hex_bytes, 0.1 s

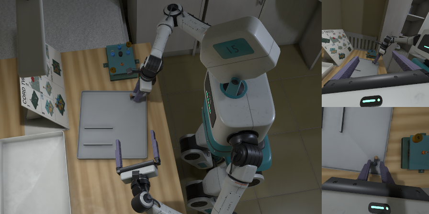R -23 1777 1067, -26 97 -1, -3 0 100, 34. L -19 1555 741, -12 10 99, 93 -33 15, 128. Base. Camera 1814, 4 87 49, 100 -5 0

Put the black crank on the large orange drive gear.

7FA80083B800800800BB3800800800800800800000800800800
